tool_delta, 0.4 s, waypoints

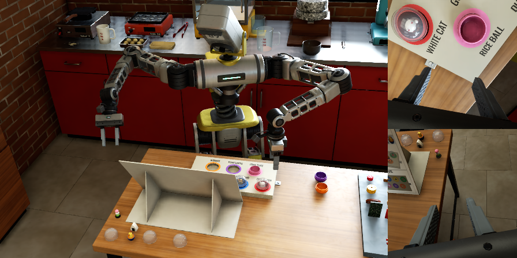R -419 1026 1488, 1 74 -67, -100 0 -3, 44. L 255 1111 1417, 0 100 0, -3 0 100, 66. Base. Camera 2034, -4 55 84, 100 7 0

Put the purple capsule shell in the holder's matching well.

R500500500 L385475503500500457500 B500500500
